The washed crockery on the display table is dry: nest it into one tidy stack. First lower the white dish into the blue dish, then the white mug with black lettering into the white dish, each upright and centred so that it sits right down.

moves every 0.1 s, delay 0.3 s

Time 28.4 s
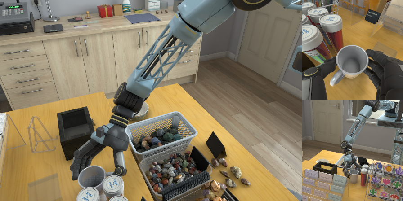C535 R454644355463562431412499547076t500448676i530544678m500548678r470543678e552512390

R501500503
hold
R500500502
hold
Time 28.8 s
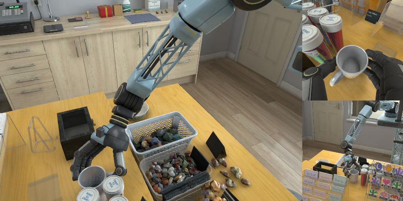C535 R454644355462562431412499547075t500448676i530543678m500547678r470543678e552512390

hold
R500487500
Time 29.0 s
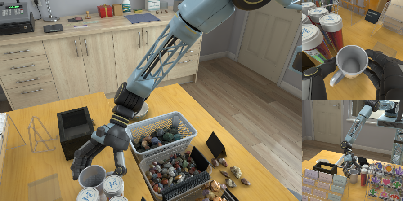C535 R454644355462562431412499547075t500448676i530543678m500547678r470542678e552512391

R500474501499501500500e505479497
R501460501499502500500e508468495
